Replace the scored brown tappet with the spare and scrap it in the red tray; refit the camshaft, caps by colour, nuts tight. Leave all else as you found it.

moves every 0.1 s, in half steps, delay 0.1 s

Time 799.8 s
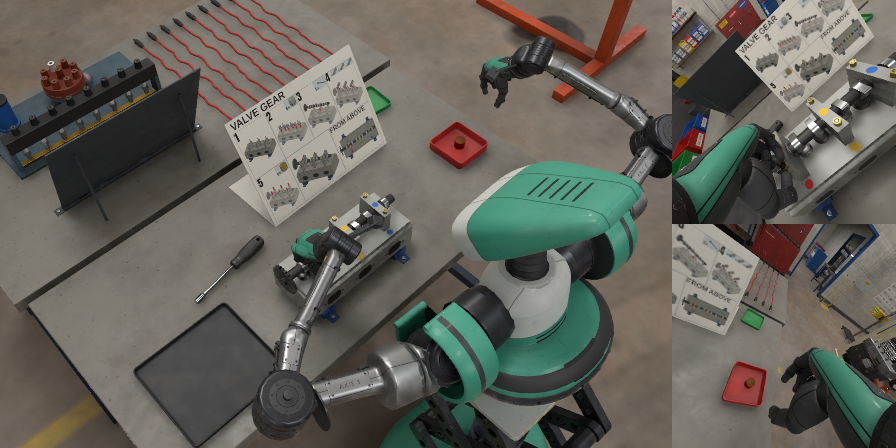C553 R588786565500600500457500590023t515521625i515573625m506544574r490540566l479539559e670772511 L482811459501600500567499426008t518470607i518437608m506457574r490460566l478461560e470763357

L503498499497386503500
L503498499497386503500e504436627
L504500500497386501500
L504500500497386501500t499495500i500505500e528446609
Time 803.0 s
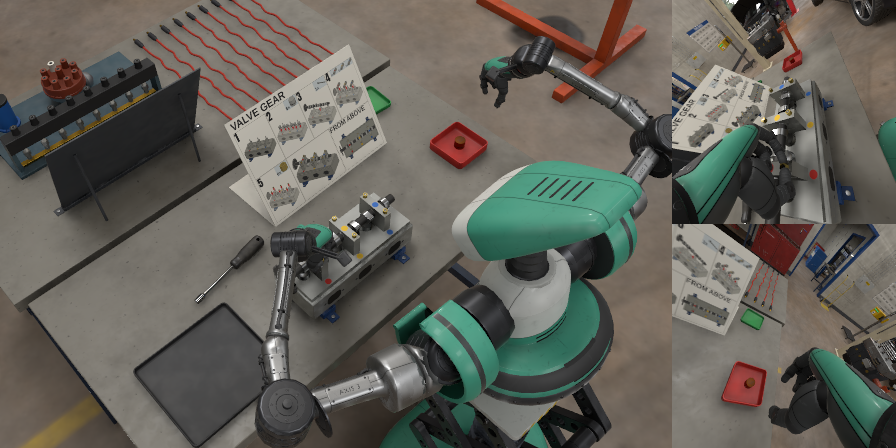C553 R588786565500600500457500590023t515521625i515573625m506544574r490540566l479539559e670772511 L482811460499600500449499414000t518465606i520444608m507455563r490457556l478458551e470766357

L502500501499612497500
L503500499499614497500e479476597
L503500499499614497500t500495498i500507496
L503500499498612499500t500498499i500502499e492482602
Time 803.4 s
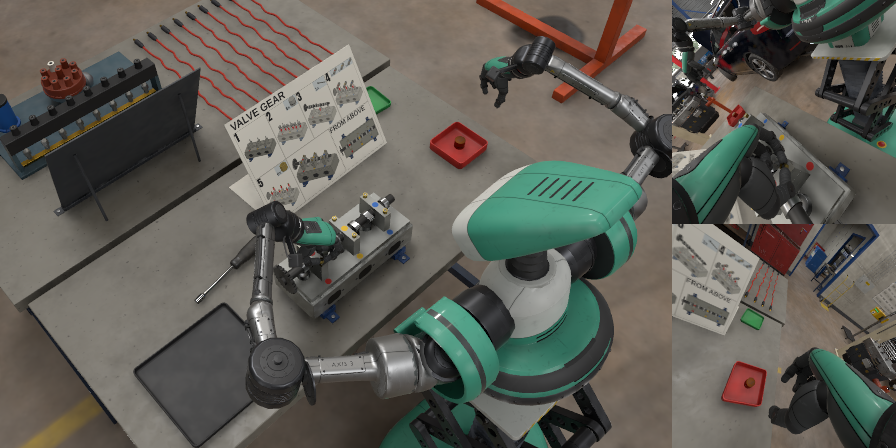C553 R588786566500600500457500590023t515521625i515573625m506544574r490540566l479539559e670772511 L483811460499600501402499480000t518465606i520444608m507455563r490457556l478458551e465762376

L503500499498606499500t500501500i500499500
L503500499496568499500t500502500
L501498498496518499500t500502500i500498500
L499498497498458499500t500503500i500498500e501500464
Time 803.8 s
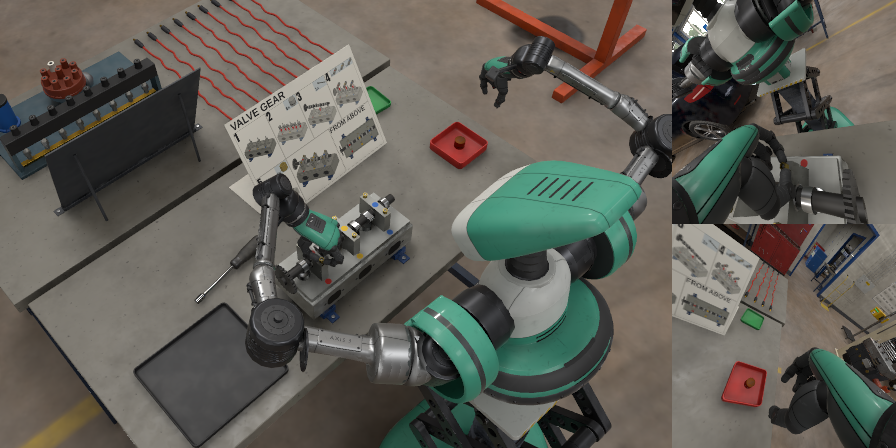C553 R588787566500600500457500590023t515521625i515573625m506544574r490540566l479539559e670772511 L483811460500600500404500528003t518466606i520442609m507455563r490457556l478458551e465761388

L498500499500412500500t500504500i500496499
L498500499500390500500t500502500i500495500m500501503r500502502l500501502e506510404
L498498499500386500500i499496500m500500506r500501504l501502503
L498498499500386500500m500500506r500501503l501503504
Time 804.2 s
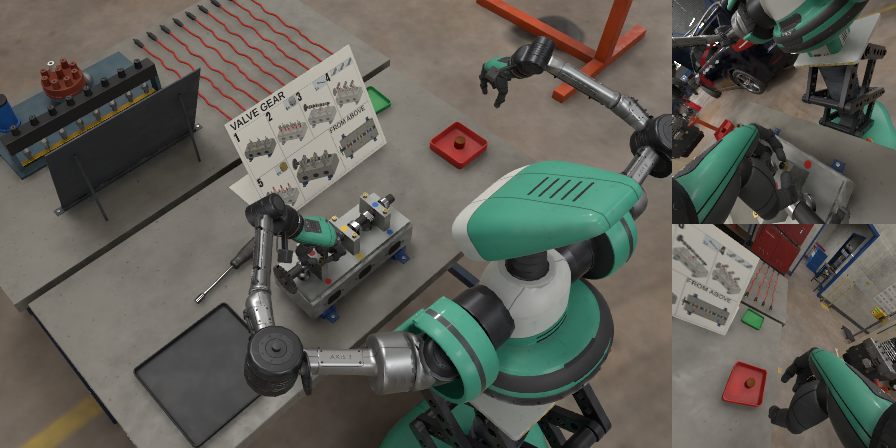C553 R587786565500600500457500590023t515521625i515573625m506544574r490540566l479539559e670772511 L483811460499600500406499467008t518470606i520438608m507456565r490458557l478459552e465762376

L499500497500386500500i498500500m500500506r500501506l501502503
L499498497502390501500m500501505l501501503
L501498498503394499500r500501505l500500502e525518439
L501498498503398499500m500501502r500500502l500500502
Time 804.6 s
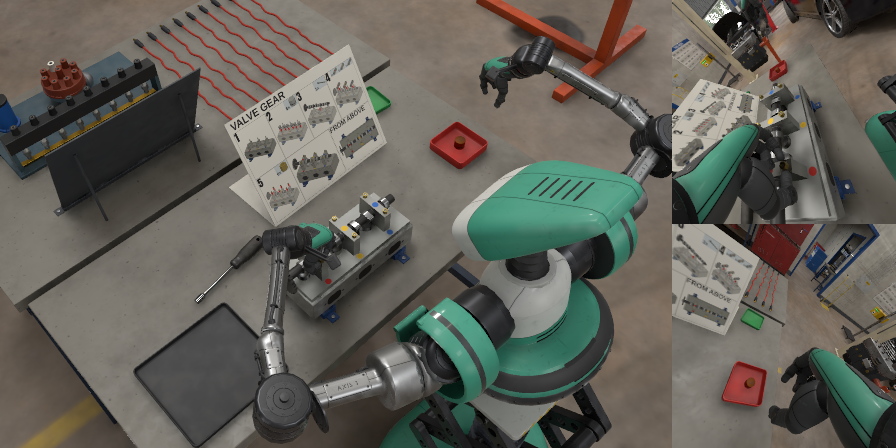C553 R588786565500600500457500590023t515521625i515573625m506544574r490540566l479539559e670772511 L482811459500600499468499405008t518469606i518437608m507456573r490460564l479461557e471767354

L501498498500400500500r500500502
L501500498500400500500l500500502
L500500500499398502500e492472522
L501500498499394502500
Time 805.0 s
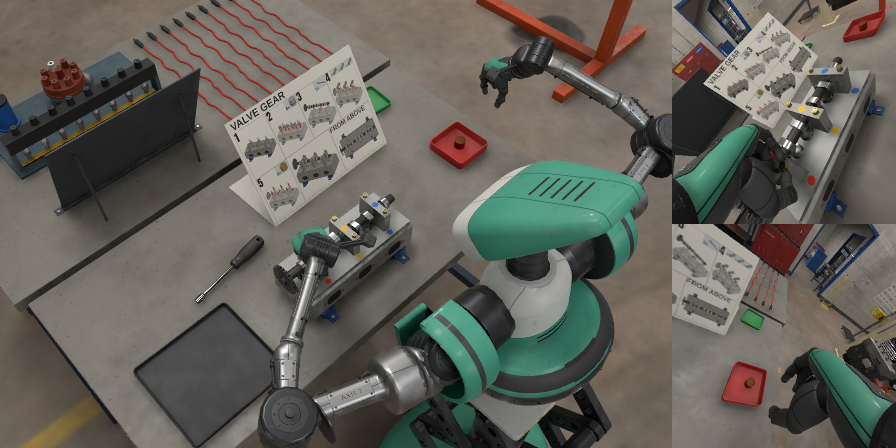C553 R588786565500600500457500590023t515521625i515573625m506544574r490540566l479539559e670772511 L482811459501600500541499409007t518469606i518437608m507457574r490460566l478462559e471766354

L501500498499390502500
L501498498499388502500e487424608
L503500499497386503500
L503500499497384503500e503432629
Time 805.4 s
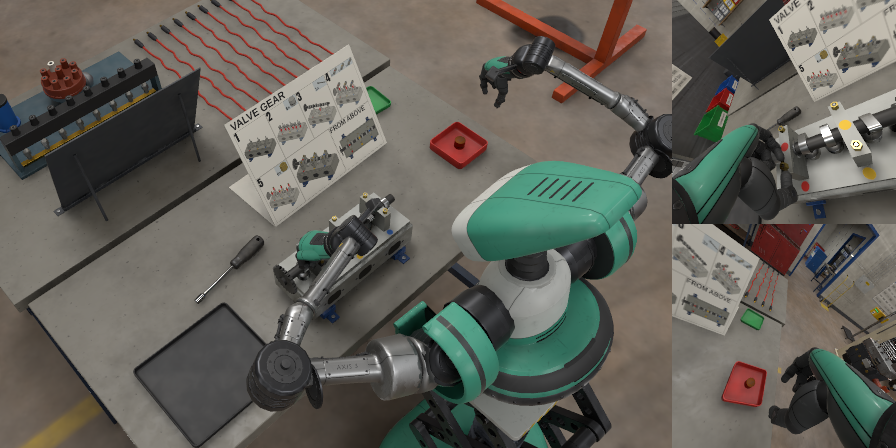C553 R588786565500600500457500590023t515521625i515573625m506544574r490540566l479539559e670772511 L482811459501600501594500467007t518469606i518437608m507457574r490460566l478461559e468752373

L504500500497386501500
L504500500497386501500t500496501i501505500e521456608
L504500500497386501500e534450596
L504498500497394501500t499496500i500505500e541448577
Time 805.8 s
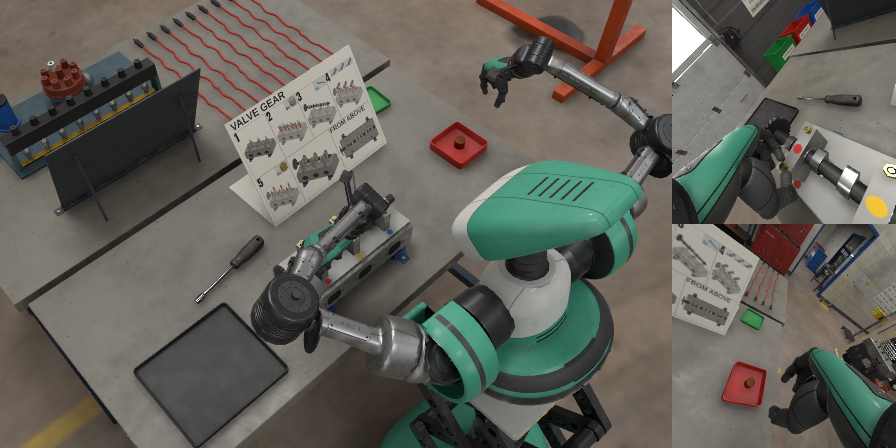C553 R588787565500600500457500590023t515521625i515573625m506544574r490540566l479539559e670772511 L483811459500600501588499548003t518467607i519441608m507457574r490460566l478461559e473742396

L504498500497414501500i500505500e537458555
L502498501497430501500t500498500i500501500e528472538
L502500501498438499500t500502499i500501499e534466534
L502500501498454499500t501498498i501504498m500500499r500500499l501499499e541456526
